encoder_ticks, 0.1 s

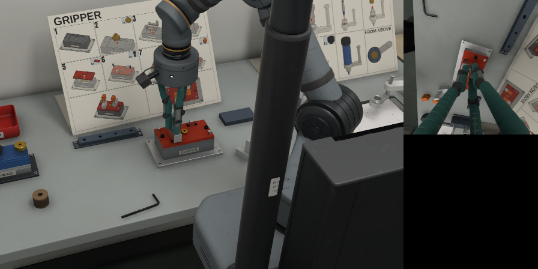R joints 40 -74 30 103 -15 55 49, 485 103 87, 0 0 -100, 50 86 0, 12. Torso joints 703. Base. Camera -575 488 951, 72 -31 -62, -36 -93 5
2503,1209,2384,3220,1883,2679,2606,12,703,0,0,2048

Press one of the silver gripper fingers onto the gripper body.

2501,1211,2378,3221,1879,2689,2603,9,703,0,0,2048
